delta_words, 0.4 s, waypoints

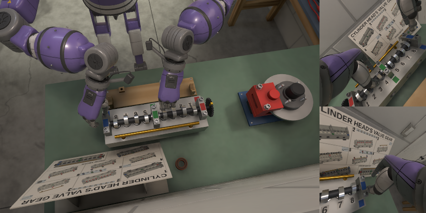R -176 668 219, 0 100 -1, -48 -1 -88, 19, tips 15 23 125, 15 71 126, 6 43 74, -10 40 66. L 34 674 283, 0 100 0, 13 0 99, 19, tips 15 -23 125, 15 -71 125, 7 -43 74, -10 -40 66. Base. Camera 868, 2 93 36, 100 -3 0

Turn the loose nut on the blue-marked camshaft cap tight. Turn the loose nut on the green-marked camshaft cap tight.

R left 6 up 10 away 18 ccw 18 open 1t500500500i500500500m500500500r500500500 L right 25 up 8 away 4 ccw 8t500500500i500500500m500500500r500500500 B500500500
